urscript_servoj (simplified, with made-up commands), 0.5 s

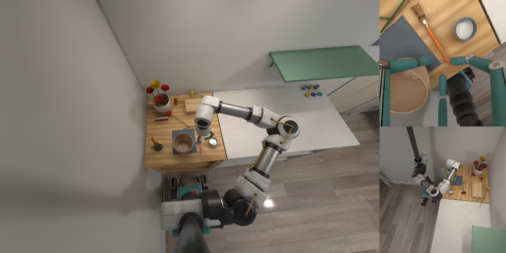R joints 116 42 -93 115 -74 96 46, 423 -108 961, -2 -5 -100, -90 -43 4, 34, tips 0 -27 197, 19 11 196, -19 11 197. Torso joints 244. Base. Camera 158 -11 1744, 42 -3 -91, -8 -100 0
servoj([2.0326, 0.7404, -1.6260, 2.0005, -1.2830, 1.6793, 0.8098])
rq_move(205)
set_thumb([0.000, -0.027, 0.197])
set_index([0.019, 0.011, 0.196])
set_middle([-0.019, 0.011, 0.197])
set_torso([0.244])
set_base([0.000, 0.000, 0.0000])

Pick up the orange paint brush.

servoj([1.9097, 0.7470, -1.7366, 2.0552, -1.4518, 1.5338, 0.8399])
rq_move(183)
set_thumb([0.000, -0.031, 0.199])
set_index([0.027, 0.016, 0.200])
set_middle([-0.027, 0.016, 0.200])
set_torso([0.243])
